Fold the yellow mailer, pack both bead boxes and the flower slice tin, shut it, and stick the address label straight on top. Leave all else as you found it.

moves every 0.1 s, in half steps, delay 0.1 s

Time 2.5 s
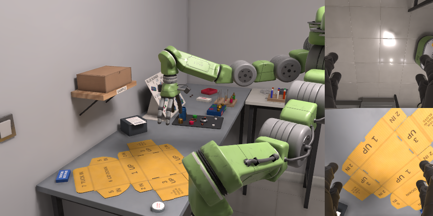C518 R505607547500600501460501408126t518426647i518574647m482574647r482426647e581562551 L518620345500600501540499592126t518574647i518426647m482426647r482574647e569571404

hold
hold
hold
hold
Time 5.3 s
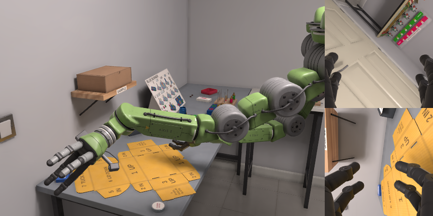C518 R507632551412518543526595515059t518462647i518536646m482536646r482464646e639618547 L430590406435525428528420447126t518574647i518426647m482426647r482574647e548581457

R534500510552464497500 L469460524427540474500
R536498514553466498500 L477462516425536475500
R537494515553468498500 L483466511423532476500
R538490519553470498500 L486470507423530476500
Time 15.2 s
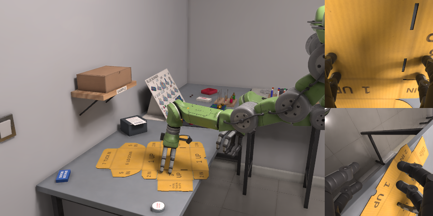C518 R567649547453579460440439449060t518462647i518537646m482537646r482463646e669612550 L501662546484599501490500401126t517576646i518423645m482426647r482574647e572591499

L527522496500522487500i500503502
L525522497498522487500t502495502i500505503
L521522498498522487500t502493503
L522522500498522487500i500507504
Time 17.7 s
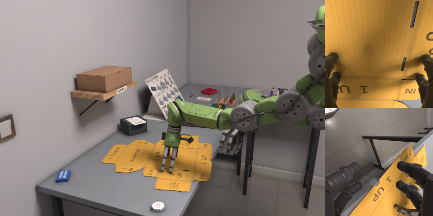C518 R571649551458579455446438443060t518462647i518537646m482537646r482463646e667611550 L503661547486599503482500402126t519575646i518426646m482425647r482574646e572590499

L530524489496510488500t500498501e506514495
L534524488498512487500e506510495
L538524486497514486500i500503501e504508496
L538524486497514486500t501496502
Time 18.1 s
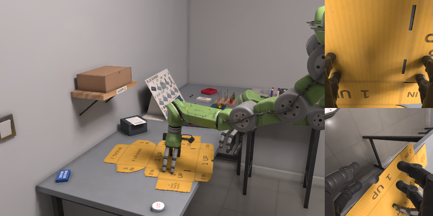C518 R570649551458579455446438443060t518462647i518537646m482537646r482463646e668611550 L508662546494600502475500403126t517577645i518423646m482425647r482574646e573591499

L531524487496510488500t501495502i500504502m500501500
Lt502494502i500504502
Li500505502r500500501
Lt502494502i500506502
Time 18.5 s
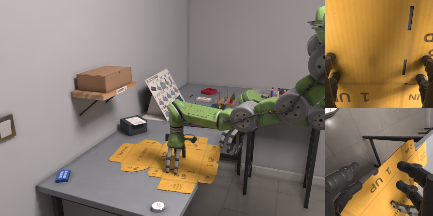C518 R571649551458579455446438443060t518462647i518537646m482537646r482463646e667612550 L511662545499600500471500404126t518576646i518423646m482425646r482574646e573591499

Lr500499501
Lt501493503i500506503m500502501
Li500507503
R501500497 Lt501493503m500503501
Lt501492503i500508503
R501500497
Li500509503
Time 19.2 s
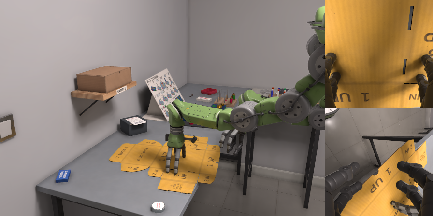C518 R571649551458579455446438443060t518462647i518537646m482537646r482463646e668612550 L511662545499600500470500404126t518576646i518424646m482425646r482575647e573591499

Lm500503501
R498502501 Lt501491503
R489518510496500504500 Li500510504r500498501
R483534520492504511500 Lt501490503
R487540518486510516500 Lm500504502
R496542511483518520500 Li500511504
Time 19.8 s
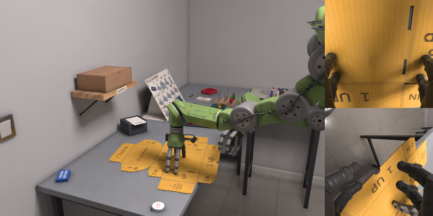C518 R568654553453574453448433447060t518462647i518537646m482537646r482463646e667613549 L511662545499600500470500404126t519575646i518424646m482425646r482574647e573591499

R499542507482522522500 Lt501490503r500498500
R496542506481522521500 Li500512504
R482524509488514512500
R467506510 Lt501490503i500512504m500505502
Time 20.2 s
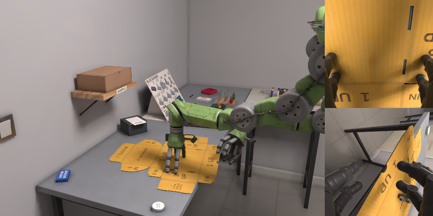C518 R567662555436560451452420464060t518462647i518537646m482537646r482463646e671615546 L511662545499600500470500404126t519575646i518424646m482425646r482574646e573591499

R464492509 Li500513504r500498501
R470484508 Lt501489504
R482468504502498499500
R493454499504496498500
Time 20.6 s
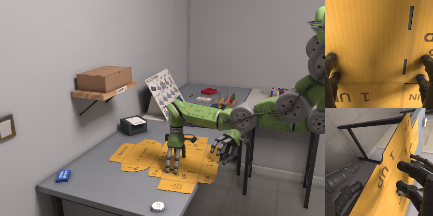C518 R560660557436559451453419465060t518462647i518537646m482537646r482463646e666615549 L511662545499600500470500404126t519575646i518425646m482426646r482575646e573591499

R491446500504488496500 Lt500488504
R485446501507480492500r500501501 Li500513505r500497502
R475450503510474488500r500504501
R466454508512470488500r500507500
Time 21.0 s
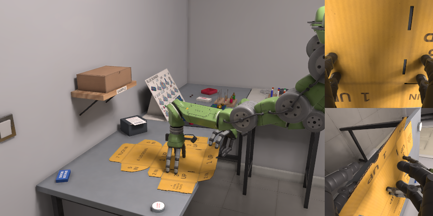C518 R558650557444564448453423457060t518462647i518537646m482537646r482456647e658614554 L511662545499600500470500404126t518575646i518425646m482426647r482574647e572591499

R458464510512468488500r500509500 Lt501488504
R453474510512468488500r500511499 Li500513504m500505502r500497501
R450484511513468489500r500512499 Li500514504
R449496510511468490500r500511499
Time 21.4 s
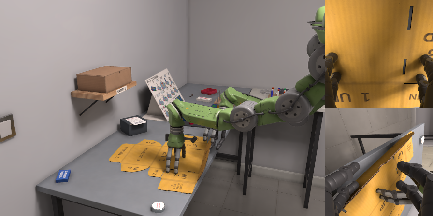C518 R550644559463573443457432441060t518462647i518537646m482537646r482458647e640609563 L511662545499600500471500404126t519574647i518425647m482426647r482574647e573591499

R449508510509472491500r500511499 Lt500488504
R451516509508478494500
R457522508507486496500
R465526506
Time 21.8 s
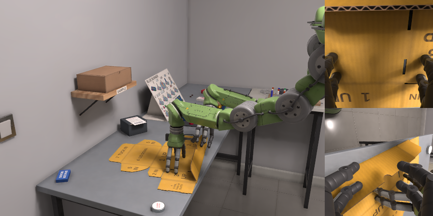C518 R541646562478578442465438430060t518462647i518537646m482537646r482466646e624603568 L511662545499600500471500404126t519574647i518426646m482426647r482574647e573591499

R479518504r500502500
R491508500r500498501
Rr500494502 Lm500504501r500496501
R496500497498498501500r500492503 Lt501488503
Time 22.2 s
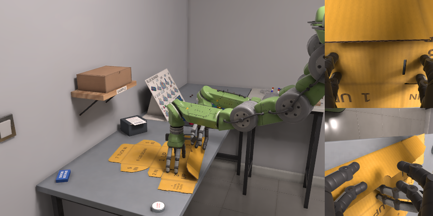C518 R538649563479579443465439429060t518462647i518537646m482537646r482472645e621603569 L511662545499600500471500404126t518574647i518427647m482427647r482574647e572591499

R510476497r500490503
R526450503499500503500r500489502 Li500512504m500503501r500497501
R539432516498500510500r500490501
R540432527497498513500r500493500 Lt500489503
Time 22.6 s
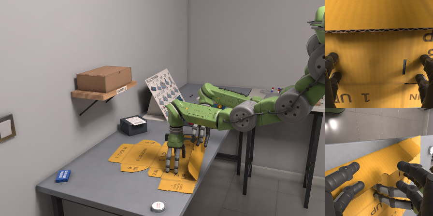C518 R541642563478579442466438429060t518462647i518537646m482537646r482463647e626602568 L511662545499600500470500404126t519573647i518426647m482426646r482574646e572591499

R526456521
R511484508r500501500
Rr500503500
hold
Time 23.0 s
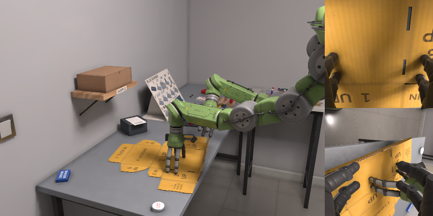C518 R546634567475577441470436429060t518462647i518537646m482537646r482459647e629601569 L511662545499600500471500404126t518573646i518426647m482426646r482574647e572591499

hold
Lt500490503r500498501
R495506512502498499500 L513518494i500512504m500503501
R482520540506496499500 L513502494t500490503
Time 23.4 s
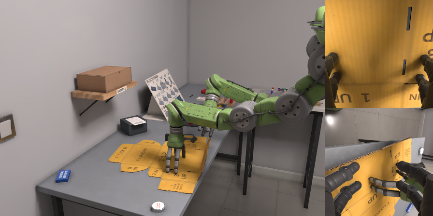C518 R546634567475577441470436429060t518462647i518537646m482537646r482461647e628601570 L511662545499600500471500404126t518573646i518427647m482426646r482574646e573591499

R472532565512492496500 L521490492499500498500t500491503i500511504
R470536575513490496500 L539488488500496500500m500501501
R471534577513490496500 L556488483500494500500t500503500i500503502m500498500r500501500
R474532573514492497500 L566488481500494500500t500508498i500493498r500502499
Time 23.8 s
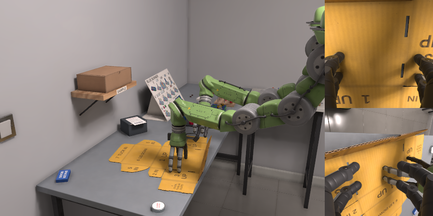C518 R540641581481582445473442423060t518462647i518537646m482537646r482461647e617597578 L517660543500600500472500404111t518564649i518437650m482428647r482572647e580595495

R474532573516492496500 L558494482500494500500t500509497i500490496m500498499
R472534574516492496500 L532510488i500491496
R471536568514492497500 L509524496
R478536551513494498500 L500532500
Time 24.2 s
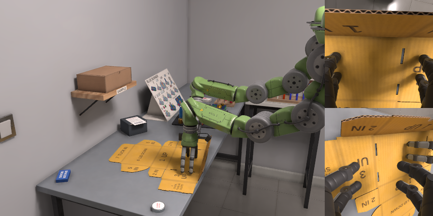C518 R534649597487587452477451416060t518462647i518537646m482537646r482461647e606588587 L526661541499600500476500403126t518574647i518428647m482426647r482574646e586599491

R486532531 L500528500
R495530513
R499530503 L505524493499500498500i500499500r500499501
R497530499 Lt500499501
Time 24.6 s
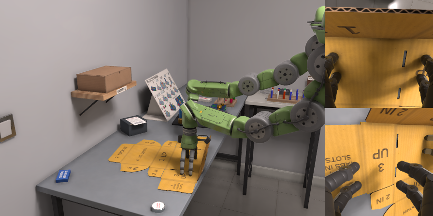C518 R532656603489589455478454414060t518462647i518537646m482537646r482461647e602584591 L525662541499600501476500403126t518575646i518427646m482426646r482575646e585598492

R501526497 L507524492
R512520492502502499500 L513524491499502498500t500498501i500499500r500498501
R528518484500504500500r500496500 L522524487499506498500
R550518475497508499500t500494501 L537524480499510498500
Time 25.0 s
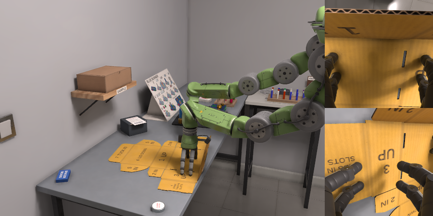C518 R532658604488590458477456413055t518466646i518537646m482537646r482466646e605588589 L526662541499600500475500403126t518575646i518426646m482426646r482575647e586599491

R567516469495510498500t500493501r500494500 L548524474499512498500
R574516465495512498500t500492502 L551524472499512498500
R573516466496512500500t500491502r500493501 L549524473499512498500m500501501
R569516468496512500500t501491502r500493501 L548524474499512498500
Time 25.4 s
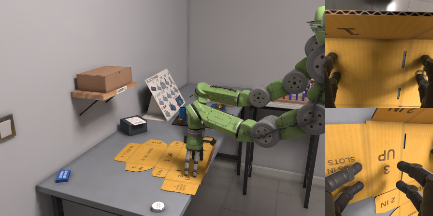C518 R544658599485590459471457415056t518466646i518537646m482537646r482464646e619601581 L533662537499600500468500405126t518575646i518425646m482426646r482574647e593603486

R564516471495510498500t501490502 L544524476498512496500t501498501
R555518475495508498500t501490502r500494501e551536472 L539524479498510496500e520510486
R541518480495506498500t501489502r500493501e529522486 L530524483e522520482
R524518486 L521524488501504497500i500501501r500498500
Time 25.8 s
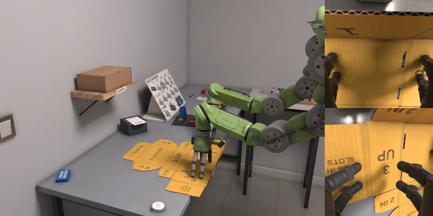C518 R555658595482590461466457417056t518465646i518537646m482537646r482463646e629606575 L539662534499600500461500408126t518574647i518425646m482425647r482574647e598605483

Rt501488501 Lt501498501
Rt501488501
Rt501487501
R510510493 Li500501500
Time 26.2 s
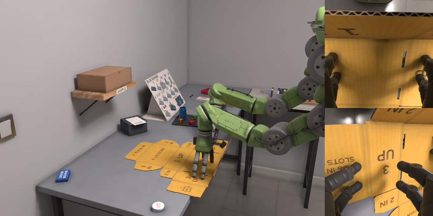C518 R556658594482590460465457417057t518464646i518537646m482537646r482463646e630606574 L540662533499600501460500408126t518574646i518425647m482426647r482574646e598606482

R510490493t501487501 Lt501497501
R518474496488502504500t501487501 Lm500502500r500498501
R537470493475506512500t501492500r500500499 L512524492
R556480492462508519500t500506500r500504500e549514500 L512524492499500498500e507506492
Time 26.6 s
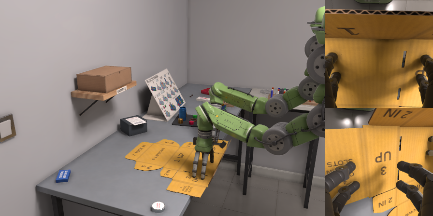C518 R559654593480587456465451420070t519452647i518537646m482537646r482457647e634606574 L540662533499600500460500408126t518575646i518425646m482426646r482574646e598606482

R568488489453508523500t499510499e553516498 Lr500498502e504506496
R571492490449508523500r500503500e550512498 Li500502501m500502501
R567496487451508522500t499505500 Lt501496502r500497502
R552500479461506520500t500502500
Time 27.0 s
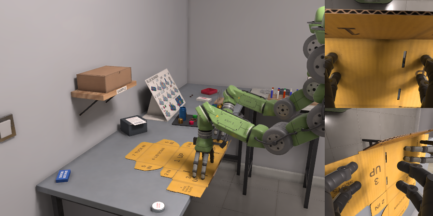C518 R573651591463563432471423444061t518460647i518537646m482537646r482461647e645609573 L540662533499600500460500408126t518575646i518426646m482426646r482575647e598605482

R518504464478504511500r500501500
R489506454493500504500 Lm500502501
R476506452
R468502462
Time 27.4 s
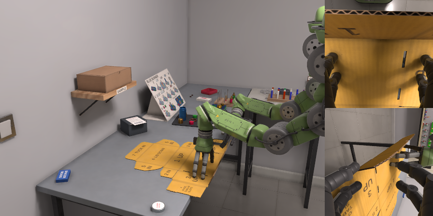C518 R575651583458550425476414456060t518462647i518537646m482537646r482462647e648611568 L540662533499600500460500408126t518575647i518426646m482426646r482575647e598605482

R456492488 Lt501496501
R444486503
R440484501 Lt501496501r500496500
R442486486
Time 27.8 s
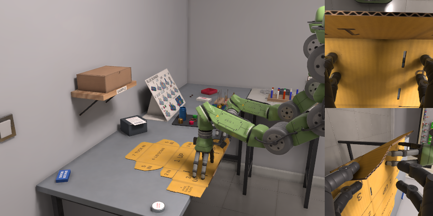C518 R565650580458550424476414456060t519462647i518537646m482537646r482462647e642610572 L540662533499600500460500408126t518574646i518425646m482426646r482574647e598605482

R447488470500502500500 Lt501495502m500502502
R455492458 Li500503501
R468498449
R481504443 Lm500503501r500497502
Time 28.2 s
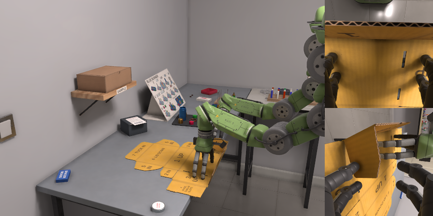C518 R554648574458550424475414456060t519461647i518537646m482537646r482462647e639610570 L540662533499600500460500408126t518574646i518426646m482425647r482574646e598605482

R497510439t499501500
R508514440
R521516447t500501500
R523514460
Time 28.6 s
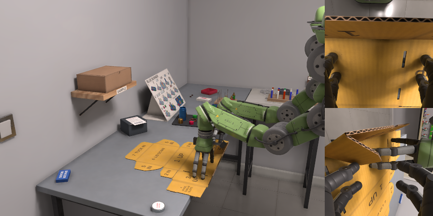C518 R554650561458550425475414456060t518462647i518537646m482537646r482462647e645613564 L540662533499600501460500408126t518575646i518426646m482426647r482574646e598605482

R514508479
R505502502
R505498533 Li500503502
R507494555 Lt501494502
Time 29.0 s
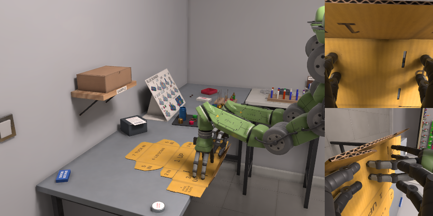C518 R557652559458550425475414456059t518463647i518537646m482537646r482462647e646613563 L540662533499600500460500408126t518574646i518426646m482426647r482574647e598605482

R509492563 Lm500504500
R509494563
R508492561
R497490562502498499500 L512524492500500500500
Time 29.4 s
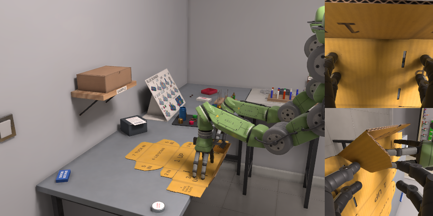C518 R559650573457550425475413457059t518463647i518537646m482537646r482462647e642611570 L540662533499600500460500408126t518574646i518426647m482426646r482574647e598605482

R464486567504494498500 L512526492504500509500
R435482572507492496500 L512526492507500514500m500503501
R425480573509492496500 L512526492508500516500m500502502
R426482570509492496500 L512528492509500518500i500504501
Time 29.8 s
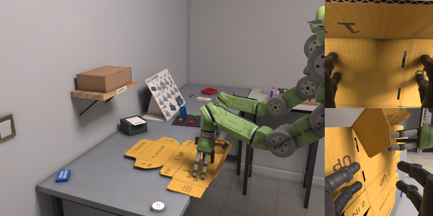C518 R550647588462552424476415453059t518463647i518537646m482537646r482462647e627602585 L541662533490599504460500408126t519574646i518426647m482427646r482574647e604608478

R430484566508492498500 L510528493508500516500
R436488561509494500500 L508528494507500514500
R455506545512498507500
R473526527516500519500 L506528495501500502500
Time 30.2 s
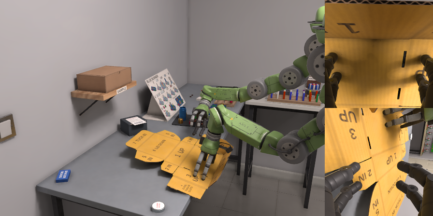C518 R536644602466556424479417448059t518463647i518537646m482537646r482462647e611586599 L541662533478597510460500408126t519574646i518426646m482427647r482574647e610611473

R488544512518500527500 Lt501494503m500502501r500497502
R495546507516502528500
R499532503512502519500 L504528494
R498512501 Lm500501501r500497501
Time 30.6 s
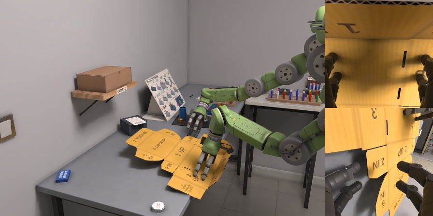C518 R534652605456557431494421439059t518463647i518537646m482537646r482462647e614591598 L541662533477597510460500408126t519574647i518426646m482427647r482574647e610611473

hold
Lt500493502i500504502
Lm500501500
hold
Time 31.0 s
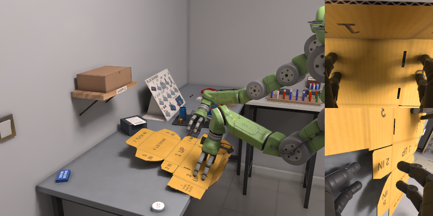C518 R534653605455557432495422438059t518463647i518537646m482537646r482462647e614592597 L541662533477597510460500408126t518574647i518425646m482426647r482573647e610611473

R496502497 Li500505502r500498500
hold
Lt501494502
hold
hold
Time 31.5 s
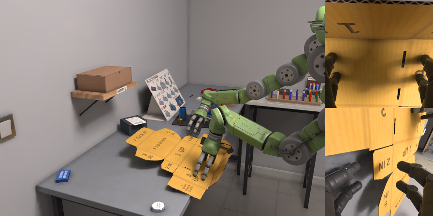C518 R534653605455557432495422438059t518463647i518537646m482537646r482462647e614592597 L541662533477597510460500408126t518574647i518425646m482426647r482574646e610611473

R492500484 Lr500499501
R484498468 Li500506502
R485494461
R488486466502500499500
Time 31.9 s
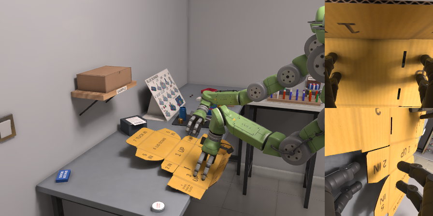C518 R532652600455558432495422438059t518463647i518537646m482537646r482462647e615595593 L541662533477597510460500408126t519574646i518426646m482426647r482574647e610611473

R495472471505502497500
R498456474509502496500
R498450465513502494500
R493452454514504493500
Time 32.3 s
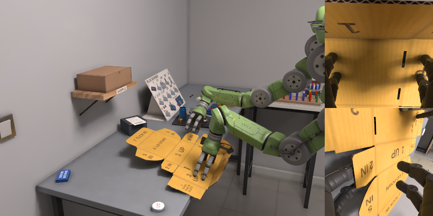C518 R531644593456564437491427433060t518462647i518537646m482537646r482461647e619600585 L541662533477597510460500408126t519574646i518426646m482426647r482574647e610611473

R487462446515504495500 Lr500498501
R481472440517504494500
R476488438516504492500 Li500506503
R472504438514504493500
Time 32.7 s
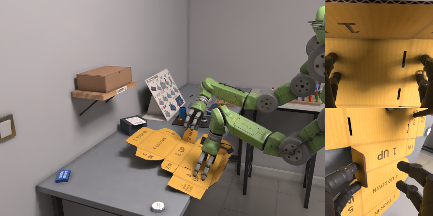C518 R528638582457573447485437424060t518461647i518537646m482537646r482461647e620602576 L541662533477597510460500408126t519574646i518426646m482426647r482574647e610611473

R470518444514504493500
R468528449513504494500 Lt500493502
R470540457511502495500r500502500
R472546467510502497500
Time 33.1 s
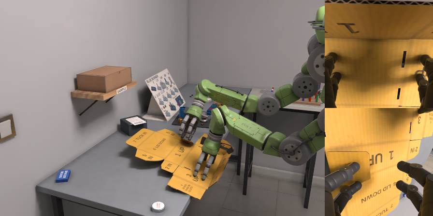C518 R522644571460580456480445419060t518462647i518537646m482537646r482462647e617603570 L541662533477597510460500408126t518574646i518425647m482426647r482574647e610611473

R482532482 Lr500498500
R493508495501502497500r500500499 Li500507502
R495474503499502485500t500499500 L503532496496500491500r500499500
R489448505497502472500r500499500 L503532496495500485500
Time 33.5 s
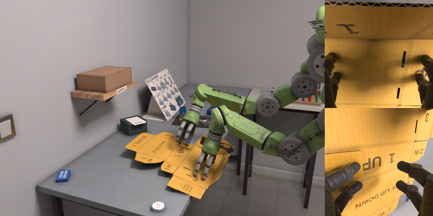C518 R520645569464583458476448418059t518463647i518537646m482537646r482463646e614601569 L541662533479597509460500408126t518574646i518425646m482426647r482574646e608610474

R487438511499500467500 L503532496493500481500t501494503
R494444514502500463500 L503532496491500482500t501493503
R508468525513498462500 L504532496491500482500
R524494535522496464500 L504532494492500479500
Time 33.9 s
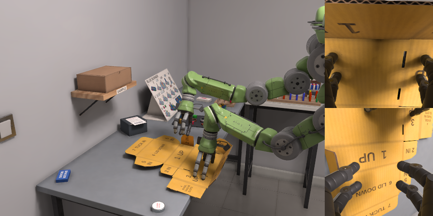C518 R520635572486591461464459416060t518462647i518537646m482537646r482462647e601586573 L541662533491600504460500408126t518574646i518426646m482426647r482574646e603607479

R536510540527496464500 L506534495492500479500m500501501
R537514544529494463500 L506532495493500481500
R537516542530494465500
R532520538527496469500 L510532493497500495500
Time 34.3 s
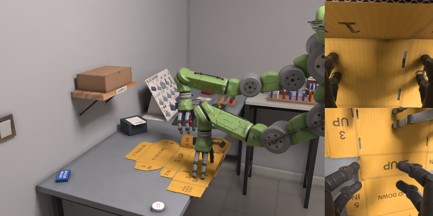C518 R529637582512597480460487409060t518462647i518537646m482537646r482462647e594579572 L540662533501600500460500408126t519574647i518427647m482426647r482574646e597604483

R523530524520496477500 Lm500501500
R512542514512498488500
R505552506 Lr500498502
R501552502502500499500
